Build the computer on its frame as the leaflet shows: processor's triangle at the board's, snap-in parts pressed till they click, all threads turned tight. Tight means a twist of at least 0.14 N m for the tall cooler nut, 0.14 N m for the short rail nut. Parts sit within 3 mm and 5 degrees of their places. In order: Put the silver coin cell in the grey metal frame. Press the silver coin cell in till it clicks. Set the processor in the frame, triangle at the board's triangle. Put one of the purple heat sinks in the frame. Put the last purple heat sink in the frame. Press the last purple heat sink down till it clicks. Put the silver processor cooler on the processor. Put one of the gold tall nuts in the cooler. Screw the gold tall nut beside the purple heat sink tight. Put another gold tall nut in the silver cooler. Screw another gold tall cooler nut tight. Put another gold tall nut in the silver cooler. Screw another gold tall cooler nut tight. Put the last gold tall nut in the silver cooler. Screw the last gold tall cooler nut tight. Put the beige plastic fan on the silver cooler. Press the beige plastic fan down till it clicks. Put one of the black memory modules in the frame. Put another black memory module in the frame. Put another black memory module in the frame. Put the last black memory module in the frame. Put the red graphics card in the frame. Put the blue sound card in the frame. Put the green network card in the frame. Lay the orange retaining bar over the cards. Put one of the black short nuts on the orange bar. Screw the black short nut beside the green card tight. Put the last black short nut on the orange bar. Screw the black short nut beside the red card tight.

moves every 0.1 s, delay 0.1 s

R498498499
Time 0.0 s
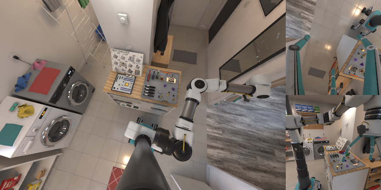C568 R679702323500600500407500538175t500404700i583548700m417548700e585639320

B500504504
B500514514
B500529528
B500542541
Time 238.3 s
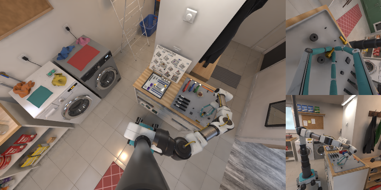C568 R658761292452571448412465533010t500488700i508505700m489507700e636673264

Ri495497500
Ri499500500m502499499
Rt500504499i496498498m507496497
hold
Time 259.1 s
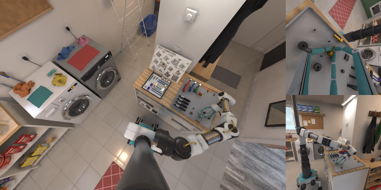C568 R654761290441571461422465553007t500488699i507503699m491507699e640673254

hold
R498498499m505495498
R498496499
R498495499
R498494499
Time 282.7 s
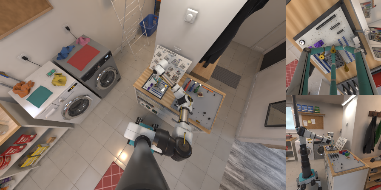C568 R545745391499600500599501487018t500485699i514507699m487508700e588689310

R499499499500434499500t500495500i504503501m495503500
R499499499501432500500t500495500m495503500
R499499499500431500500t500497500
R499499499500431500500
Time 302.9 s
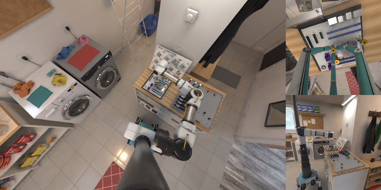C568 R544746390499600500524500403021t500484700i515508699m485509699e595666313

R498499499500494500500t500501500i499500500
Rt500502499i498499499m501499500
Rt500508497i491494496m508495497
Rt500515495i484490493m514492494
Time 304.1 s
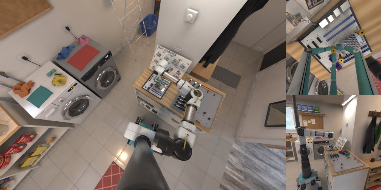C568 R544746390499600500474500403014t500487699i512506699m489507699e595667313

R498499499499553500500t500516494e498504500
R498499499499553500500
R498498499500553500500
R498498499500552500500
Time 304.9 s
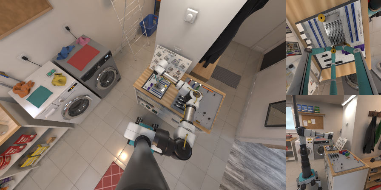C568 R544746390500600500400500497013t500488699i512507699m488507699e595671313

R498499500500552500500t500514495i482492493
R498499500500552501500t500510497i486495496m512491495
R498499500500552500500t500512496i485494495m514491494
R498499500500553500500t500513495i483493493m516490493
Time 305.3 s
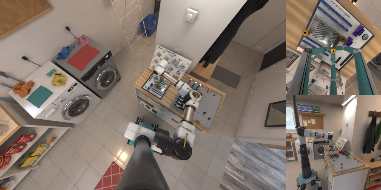C568 R544746390500600500418499557014t500487699i512507699m488507699e594673313

R498499500500553500500t500515494i480492492m518489492e498506499
R498499500500553500500
R499498500500552500500i481492493
R499499500500552500500t500515495
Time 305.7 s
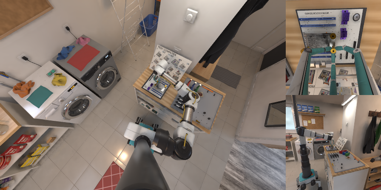C568 R544746390500600500468500595013t500487699i511507699m488507699e593676312

R499499500500552500500
R499499500500553500500e498506499
R499499500500553500500t500514495i482492493m517489492
R499499500500553500500t500510497i487495495m513492494
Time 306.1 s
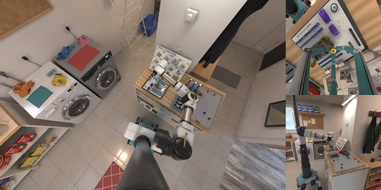C568 R544746391500600500530500595013t500488699i511507699m488507699e592679312

R499499499500552500500
R499499499500552500500
R499499499500552500500
R499498499500553500500e496509498
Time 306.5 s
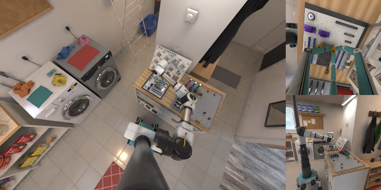C568 R544746390500600500581500559014t500487699i511507699m488507699e591683311

R499499499500553500500t500507498i491496497m508494497
R499499499500553500500t500501499i498499499m502498499
R499499499500540500500t500499500i501500500m499500500
R499499499500503500500t500499500i501501500m499501500
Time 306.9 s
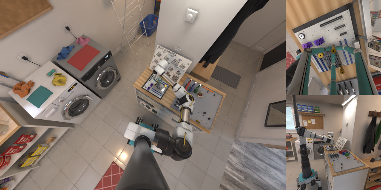C568 R544746390500600500600500499015t500487699i513507699m488507699e589686311

R499499499500466500500t500498500m498501500e505491501
R499499499500442499500t500497500i501502500m498501500
R499498499501433499500t500494500i504503500m496502500
R499499499500431500500i504502500
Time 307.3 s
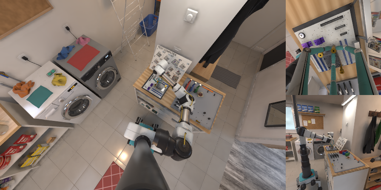C568 R544746390500600500598500518020t500484699i514509699m485509699e590685311

R499498500500431500500i503501500e507484502
R499499499500431500500m499501501
R499498500501432500500
R499499499500432500500
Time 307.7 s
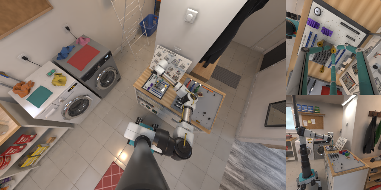C568 R544746390500600500552500585029t500479699i518511700m482511699e592680312

R499499499500431500500
R498499499500431499500e503487502
R499499499500431499500
R498498500500431500500
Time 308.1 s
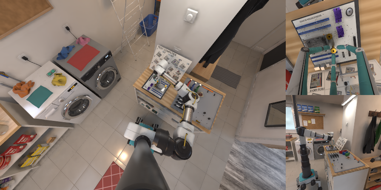C568 R545746390500600500472500596029t500479699i518511700m482511700e594677312

R499499499500431500500
R498499500500431500500e502491500
R499499499501432500500
R499499499501432499500
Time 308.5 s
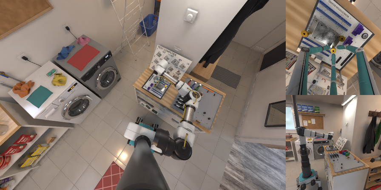C568 R544746390499600500410499544029t500479699i518511700m482511700e594673313

R499499499500431499500
R498498500500431499500e500491501
R498498500500431500500
R498499499500431500500
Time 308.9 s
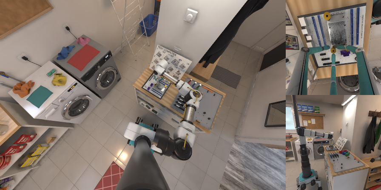C568 R544746390500600500407500463029t500479699i518511700m482511700e595670313

R499499499500431500500e501492501
R499499500501431500500
R499499499501432500500t500503500i497498500m504497500
R499499499501432500500t500504500i496497500m505497500
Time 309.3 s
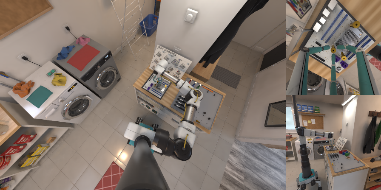C568 R544746390499600500465500406029t500479699i518511700m482511700e595667313

R499499499501438499500t500504500i496497500m505497500e500494501
R499499499500458499500t500504500i495498500m505497500
Rt500504500i495498500m505497500
Rt500504500i499500500m501500499
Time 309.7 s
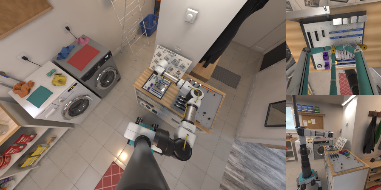C568 R544746390500600500536500407018t500484699i514508700m487507700e595665314

Rt500502499i496498498m505498498
Rt500507497i489493495m512493495
Rt500512495i483489492m519489492
Rt500514495i481488492m521488491
R499498500500513500500
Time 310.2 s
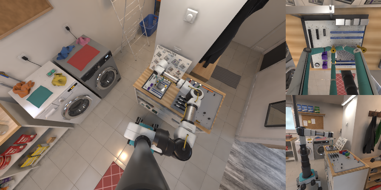C568 R544746390500600500541500409014t500486699i512507699m489506699e595665314

R499498500500530500500m519489492
R499498500500544500500m519488492
R499498500500550500500t500511497i485492495m515490494
R499498500501544500500t500509497i487493495m513491495
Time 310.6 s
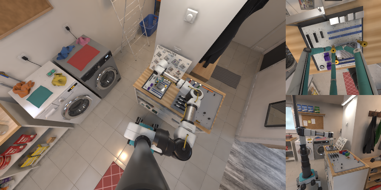C568 R544746390500600500514500401013t500486699i512507699m489507699e595666313

R499498499500533500500e500501500
R499499499500523500500
R499499499500519500500i486492495m514491494
R499498499500517500500
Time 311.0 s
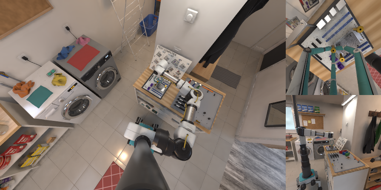C568 R544746390499600500469500405014t500486699i512507699m489506700e595667313

R499498499500518500500
R499499499500526500500t500511496i485492494m515490493
R499499499500537500500m516490493
R499499499500546500500e499503500
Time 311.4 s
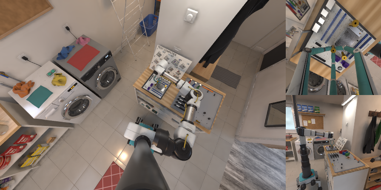C568 R544746390499600500448500415014t500486699i512507699m489506700e595668313

R499498499500551500500t500512496i484491493
R499498499500552500500t500513496i483490493m518489493
R499498499500552500500t500514495i481490492m519488492
R499498499499552500500
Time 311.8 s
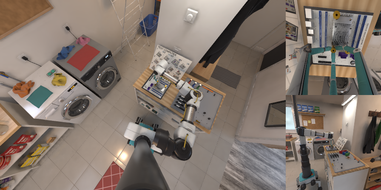C568 R544746390499600501409500458014t500486698i512506699m489506699e595670313

R499499498499553500500i479491492e498506499
R499499498499553500500i479492492
R498499499500487500500
Ri478494492m516484492
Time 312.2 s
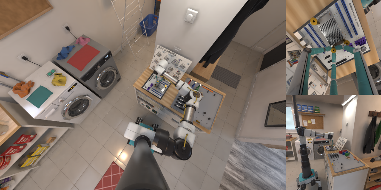C568 R545746390500600500402500520014t500487698i513504699m491508699e595672312

Ri478496492m516483491
hold
Ri480492492m520487491
R498498500t500508498i488495496m513493496
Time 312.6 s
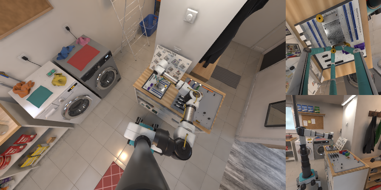C568 R544746391499600500400499493013t500487698i511507699m488505700e595671313

R498498500501498500500t500501500i498499500m502499500
R498498500501496500500t500499500i501500500m499501500
R499499500500493500500t500499500i501501500
R499499499500492499500t500499499i501501499m498501499
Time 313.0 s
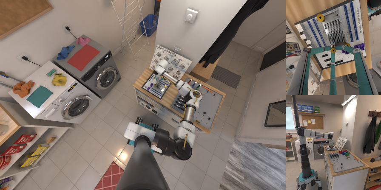C568 R544746391499600501400499490016t500485699i513507700m487505700e595671313

R499499499500494499500t500498500i501501500m498502500
Rt500497500i502502499m497502500
R499499499500499500500t500498500i503502500m497502500
Rm498502500
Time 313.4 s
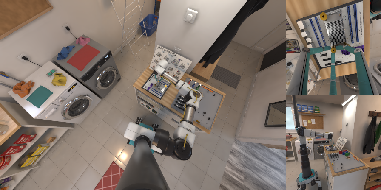C568 R544746391500600501402500483021t500483699i515508699m485507700e595671313

Rt500499501m499502500
hold
R498499498t500499501
Rt500503500i496498500m505498500
Rt500505500
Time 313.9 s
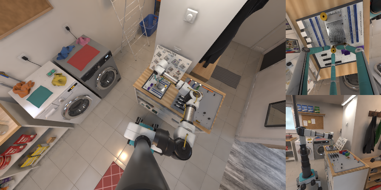C568 R544746391500600500402500482026t500481699i517510699m482509700e595671313

R499499499t500505500i496498500m505497500
Rt500505500i496498500m505497500
Rt500499500i496498500m501500500
Rt500502499i498499499m504498498
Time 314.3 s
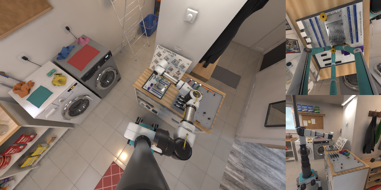C568 R544746390500600501402500483016t500485700i512507700m487508701e595671313

Rt500510497i490494496m512493495
Rt500515495i485491493m518489492
hold
Ri485491494
Rm516489493
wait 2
R499499498500508499500
R499498498500516499500
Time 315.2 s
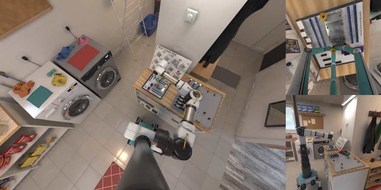C568 R544746390500600501401500483014t500486699i511507699m488507699e595671313

R499498499500521500500
R499499499500523500500t500515495i483490493m518487492
R498499498500522500500t500516494i480490491m520486491
R498499499500520500500t500518493i477489490m521484490
